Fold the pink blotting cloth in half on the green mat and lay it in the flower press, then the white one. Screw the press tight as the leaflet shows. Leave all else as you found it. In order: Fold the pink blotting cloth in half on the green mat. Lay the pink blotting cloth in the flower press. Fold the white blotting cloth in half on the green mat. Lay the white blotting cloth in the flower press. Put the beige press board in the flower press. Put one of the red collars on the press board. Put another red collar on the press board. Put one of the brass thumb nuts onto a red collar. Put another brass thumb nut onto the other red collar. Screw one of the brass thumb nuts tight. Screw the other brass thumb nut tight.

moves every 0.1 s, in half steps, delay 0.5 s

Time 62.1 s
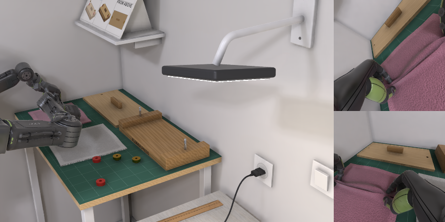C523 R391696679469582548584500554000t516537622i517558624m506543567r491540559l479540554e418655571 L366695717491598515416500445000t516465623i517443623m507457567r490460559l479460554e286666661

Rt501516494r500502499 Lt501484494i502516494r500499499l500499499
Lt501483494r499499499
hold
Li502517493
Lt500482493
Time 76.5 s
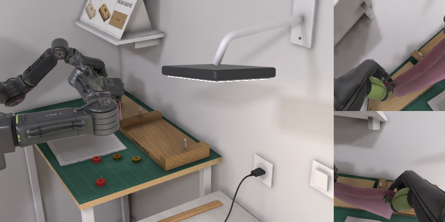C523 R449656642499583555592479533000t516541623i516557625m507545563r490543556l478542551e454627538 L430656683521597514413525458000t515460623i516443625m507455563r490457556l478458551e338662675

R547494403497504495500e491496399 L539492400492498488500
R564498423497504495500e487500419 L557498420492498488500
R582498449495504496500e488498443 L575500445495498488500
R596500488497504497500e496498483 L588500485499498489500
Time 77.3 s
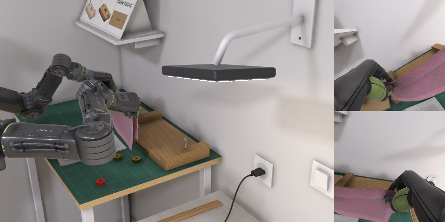C523 R471655602509586550593474527000t516541623i516557625m507545563r490543556l478542551e457626496 L448655641537593504420534451000t515459623i516443625m507455563r490457556l478458551e361670661

R589500559e507498579 L588502560505500491500
R586500556e503500581 L585500558505500491500
R580502554e498504584 L579502555504500493500
R562500544e495500574 L561500546504500493500
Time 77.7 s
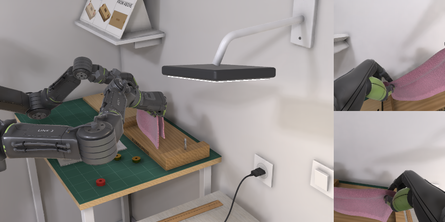C523 R494656608510587549593474527000t515541623i516557625m507545563r490543556l478542551e458627501 L471656647542590506422540451000t515459623i516442625m507455563r490457556l478458551e372666655

R538500529501500498500 L538502532
R516494516 L516496518t502484494
L502494507
hold
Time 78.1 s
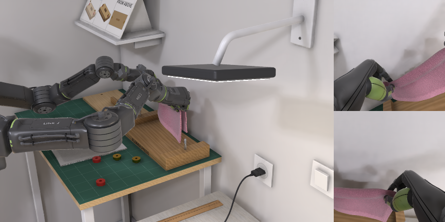C523 R514657620510587549593474527000t515541623i516557625m507545563r490543556l478542551e458626517 L490656659547588508424545453000t515459623i516442625m507455563r490457556l478458551e379658651

hold
hold
hold
R496498502 L496498502
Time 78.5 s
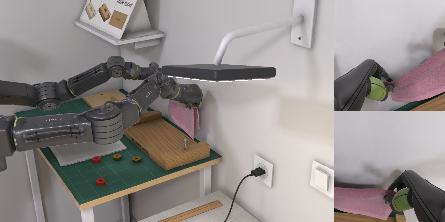C523 R519657624511587549593474527000t516541623i516557625m507545563r490543556l478542551e458626523 L496657663548587509425546453000t515459623i516442625m507455563r490457556l478458551e382655650

R495498503 L495498503
hold
hold
hold
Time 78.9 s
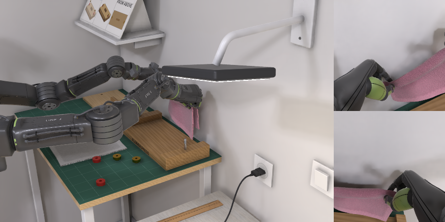C523 R519657624511587549593473527000t516541623i516557625m507545563r490543556l478542551e458626523 L496657663548587509425547453000t515459623i516442625m507455563r490457556l478458551e382655650

hold
hold
R484508492 L484510492499500502500
R468522482499500502500 L470522483496500505500
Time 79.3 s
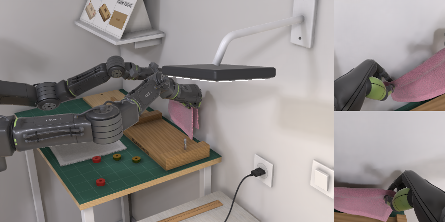C523 R519658624511587549593473527000t516541623i516557625m507545563r490543556l478542551e458626524 L495657664548587509425547453000t515459623i516442625m507455563r490457556l478458551e382656650

R455536473 L456536474495500509500
R450542469500500503500 L452540470494500511500e472530508
R449548468499500504500 L450548469493500512500
R452548470496500505500 L453548472491500514500
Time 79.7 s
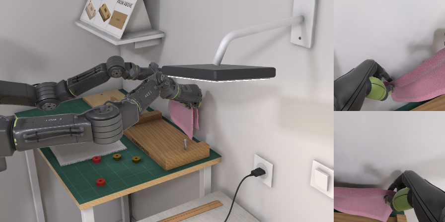C523 R519658624511587549593473527000t516541623i516557625m507545563r490543556l478542551e458626524 L495657663548587509425546453000t515459623i516442625m507455563r490457556l478458551e382656650

R454552474496500505500 L456552474490500515500
R457550477496500505500 L460548477490500515500t502484493
R458552475495500506500 L460552477490500515500
R460550477496500507500i503482492 L462550476490500515500i503520492
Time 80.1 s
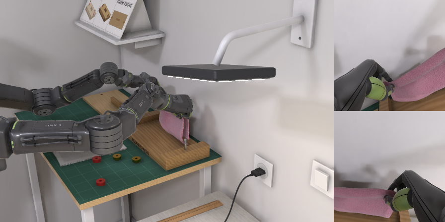C523 R509667618509587549593475527000t515541623i516557625m507545563r490543556l478542551e459631513 L485667657542591505422539451000t515459623i516442625m507455563r490457556l478458551e375664652

R467542480498500506500 L467540480491500514500
R473530485497500503500e498510490 L473530485494502511500i503519492
R481518489t501507497i502491496m500500502r500499502l501499501e499500494 L482518490t501493497i502509496m500500502r500501502l500501501
R487504494499500502500t500489501i500508500m500500504r500498506l501499503e500500497 L488504493499500502500t500510501i500492500m499500504r500503504l501503503
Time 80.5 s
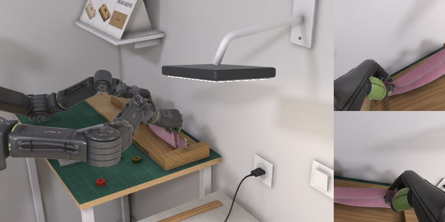C523 R499679612506589546594480527000t515541623i516557625m507545563r490543556l478542551e458636507 L476679651531595499418526449000t515459623i516443625m507455563r490457556l478458551e371670652

R491496495t500476502i499520501m500497508l501498507e500500497 L489498494t500523501i499480500m499502508r500502508l501502507
R491494495t500474501i499522501m499499509 L490494497t500525501i499478501m499501509r500501505
R490492497i499516501r500500502l500499504 L490492497r500500503l500500504
R488486495t500493500i500505500m500501504r500500502l500499503 L491486495t500507500i500494500r500500502l500500502
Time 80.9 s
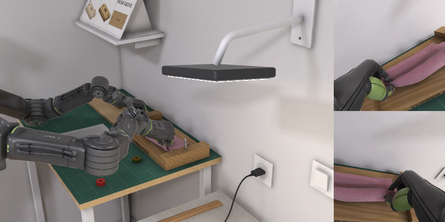C523 R494687609503589545595483527000t515541623i516557625m507545563r490542556l478542551e457639504 L470686648524597494416518448000t515461623i516443625m507455563r490457556l478458551e368674651

R491478495r500500502l500500501 L491480495t500501500r500500502
R493474496t500501500m500500501r500500502l500500501 L491474495i500501500m500500501r500500502
R494482498r500500502 L493480499r500500502
R496492499r500500502
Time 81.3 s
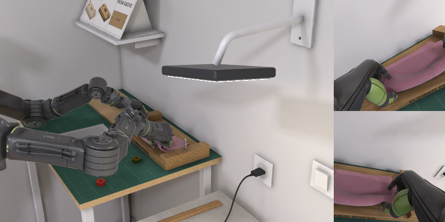C523 R492686608502590544595484528026t515518624i515576625m506543572r490541562l479540557e457639503 L469686647524597494417518448026t515482624i515424625m506457572r490459563l479461558e367674651

hold
hold
hold
hold
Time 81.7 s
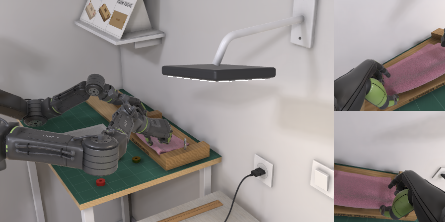C523 R491682607503590544595484527031t515515624i515579625m506544574r490540565l479540559e457637501 L467682646524597494417518448031t515485624i515422625m506457574r490459565l479461559e368673652

L497498497
R498496499 L497496497
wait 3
R490484502 L492484501
R476470504498498499500 L479472503
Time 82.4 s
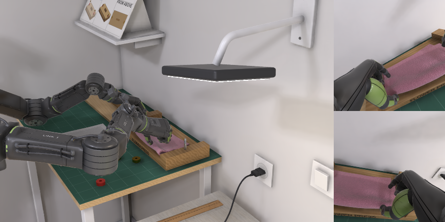C523 R491682607503590544595484527030t515515624i515579625m506544574r490540566l479540559e457637501 L467682646524597494417518448031t515485624i515422625m506457574r490459566l479461559e368673652

R447472508490496499500 L448474509494502501500
R417484512480494499500e506476531 L420486514489504504500e446510536
R399494518477490499500e505478544 L404496519487504503500
R395496519477490499500e505478551 L398498519486504501500
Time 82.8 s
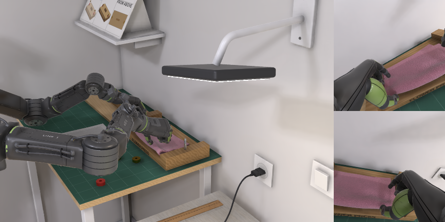C523 R491681607502590544595484527030t515515624i515579625m506544574r490540566l479540559e457637501 L467681646524597494417517448031t515485624i515422625m506457574r490459566l479461559e368673652

R395500517476492501500 L397502518485504503500
R393500515477492499500 L398502516486504504500
R395500517477492499500 L398500516486504504500
R396500515477492499500 L398500516487504503500
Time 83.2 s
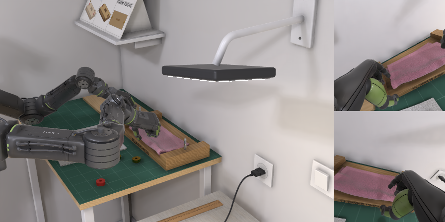C523 R478677608502593536594486532030t515515624i515578625m506544574r490540566l479540559e458633504 L455677647523597489416514448031t515485624i515422625m506457574r490459566l479461559e362674656

R396498515476490501500 L398502516487504503500
R399502515479490501500e478482589 L402504515486504504500
R416512513482492500500e479488576 L417512512489502504500e408496504
R438522508487496500500 L438524508493502502500
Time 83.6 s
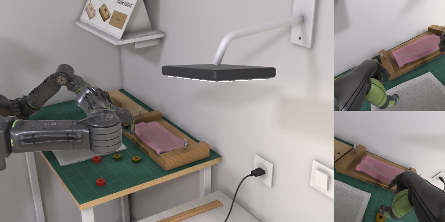C523 R453678612500598519591492540030t515515624i515578625m506544574r490540566l479540559e458629520 L431677651521595478414507450031t515485624i515422625m506457574r490459566l479461559e339679664

R465534502493498502500 L466536500
R488532498 L488532498497500500500
R501524496 L500522497499500502500
R503508497500500500500
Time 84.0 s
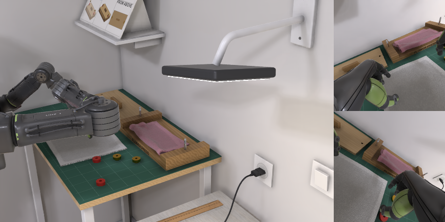C523 R432679615500600503588498547030t515515624i515578625m506544574r490540566l479540559e454626538 L411679655519593469413502451031t515485624i515422625m506457574r490459566l479461559e317678667

hold
R498496499
hold
hold
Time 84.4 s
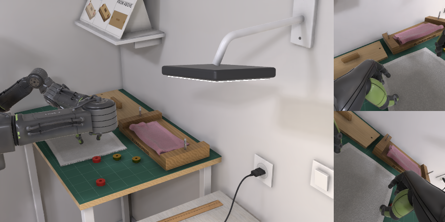C523 R427685616499600500588500548030t515515624i515578625m506544574r490540566l479540559e453629542 L406685655519592467413500452031t515485624i515422625m506457574r490459566l479461559e310680665

R501498496 L501498496
R502498494 L502498494
hold
hold
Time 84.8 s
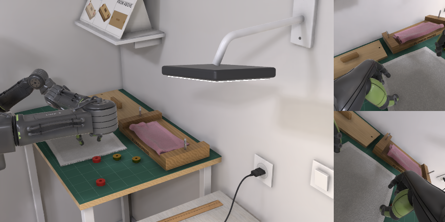C523 R428686616500600500588500548030t515515624i515578625m506544574r490540566l479540559e453630542 L406686655518593467412500452031t515485624i515422625m506457574r490459566l479461559e310680665

hold
R500510497 L500508497
R500524497 L500522497
R501534498 L500530497
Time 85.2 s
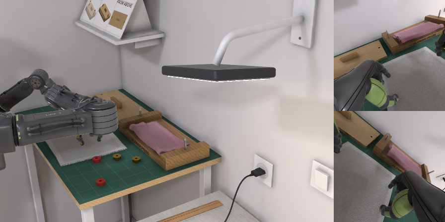C523 R428686615500600500588500548030t515515624i515578625m506544574r490540566l479540559e453630542 L407686655518593467412500452031t515485624i515422625m506457574r490459566l479461559e310680665

R501536498 L500530497
R501532498501500498500e497514503 L500528497
R500526497e499510502 L500524497503500500500
R498514499e500508500 L500514497
Re500504500
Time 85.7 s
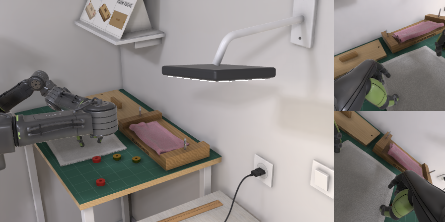C523 R428689615500600500588500548030t515515624i515578625m506544574r490540566l479540559e453633542 L407689655518593467412500452031t515485624i515422625m506457574r490459566l479461559e309681663

hold
hold
Ri500499500 Lt500499500
Rt500508499i500492499m500500499r500500499l500500499 Lt500492499i500507499m500500499r500500499
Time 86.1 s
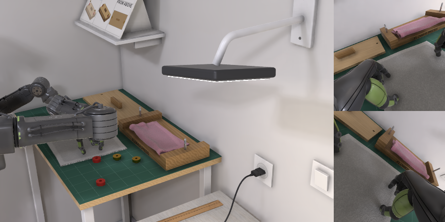C523 R429696615500600500588500548030t515515624i515578625m506544574r490540566l479540559e453635542 L407695655518593468412501452031t515485624i515422625m506457574r490459566l479461559e307683661

Rt501515498i502485498m500500497r500500497l500500497 Lt501485498i501514498m501500497r500500497l500500497
R500504497t501520497i502481497l501500497 Lt501481497i501518497l501500497
Rt501519496i502482496m500500497r500500497 Lt501481496i502518496m500500497r500500497
Rt501512498i501488498m500500497r500500497l501501498 Lt500487498i501511498m500500497r500500497l501499498
Rt500505500i500495500m500500497l500500498 Lt499495500i500503500m500500497l501499498
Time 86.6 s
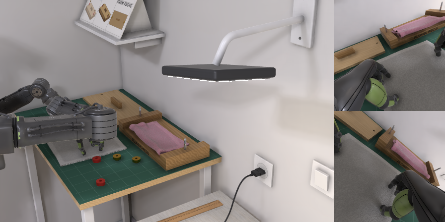C523 R428696615500600500588499548030t515515624i515579625m506544574r490540566l479540559e452635542 L407695655518593468412501452031t515485624i515422625m506457574r490459566l479461559e307683661

Rt500499501i499501501m500500497r500500497l500500498 Lt499501502i499498502m500500497r500500497l500500498
Rt500499501m500500497r500500497l500500498 Lt499502501l500500498
Rt500498501i499501501m500500497l500501498 Lt499504501i499496501m499500500r500500499l501500500
Rt500497502i499503502m500501498r500501499 Lt499507502i499493502m500501503r500500503l500500503
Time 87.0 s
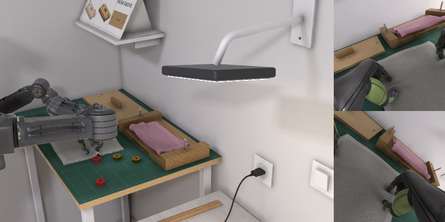C523 R429696616500600500588500548007t516531622i516563623m506543571r490540563l479540557e452635542 L407695655518593468412500452008t517470622i516438623m507457571r490460563l479461556e307683661

Rt500496502m500501500r499501500l500500501 Lt499509502i499491502m500500505r500500504
Rm500500503r500501502 Lt499509502i499492502m500500505
Rt500497501m500500504r500500503l500499503 Lt499509502i499493501m500499503r500500502l500500502
Rm500500502r500500502l500500502 Lt499503501i499497501m500499502r500500503l500501503
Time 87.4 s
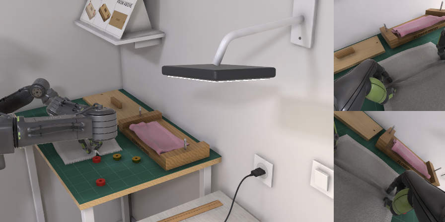C523 R428696616500600500588500548002t516535622i516560623m506544567r490540560l479540554e452635542 L407695655518593468412500452001t516465622i516441623m506457568r490460560l479460554e307683661

Rt500497501m500500502r500500502 Lt499496500i500503500r500500501l500501502
Rt500495501i499504501m500499503r500499503l501499503 Lt500490498i501509498m500500497r500499498l500500499
Rt500494501i499505501m500499504r500499505 L498502499t501486496i502513496r500500497l501499497
Rt500497501i500503501m500500505l501499503 Lt501485496i502514496r500500497
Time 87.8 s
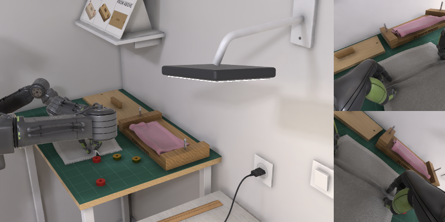C523 R428696616500600500588500548003t515534623i516561624m506544567r490541560l478540554e452635542 L407695655518593468412501452009t516470623i516435625m506457573r490460564l479460557e307683661

Rt500503500i500498500m500501502r500500501l500500501 Lt501485495i502513495m500500497r500500497l501499498
Rt501509498i501491498m500501498r500500497l500501498 Lt500486495i501512496m500500497l500500498
R498504496t501515495i502486495m500500497 Lm500500497r500500497l500500498
Rt501516494i502484494m500500497r500500497l501500497 Lm500500497r500500497l500500498
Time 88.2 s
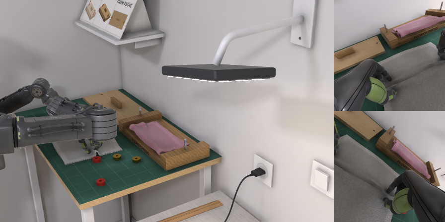C523 R428696616500600500588500548003t515534623i516561624m506543570r490540563l479539557e452635542 L407695655518593468412500452005t516468624i516438624m506456572r490459564l478461558e307683661

Rt502516494i503485494m500500497r500500497l501501498 Lt501485495i503513495m500500497l500499498
Rm500500497l501501498 L500500497i503514495m500500497r500499497l500499498
Ri503485494m500500497r500500497l500500498 Lt501484495m500500497l500499498
Rm500500497r500500497l500500498 Lt500484494i501515494m500499498
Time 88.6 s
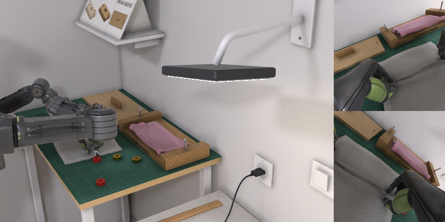C523 R428696616500600500588500548001t515535623i516559624m506544572r490540564l479540558e452635542 L407695655518593468412500452000t517462622i516443623m506456568r490459561l479460555e307683661

R500504497t501515495i502484494m500500497l500500498 Lt500483494r499499499l500499499
Rm500500497r500501498l500501498 Lm500499499
Rm500500497 Li503516494r499499499
Rt501516494i502483493m500501498r499501498l500501499 L501502498r500499499
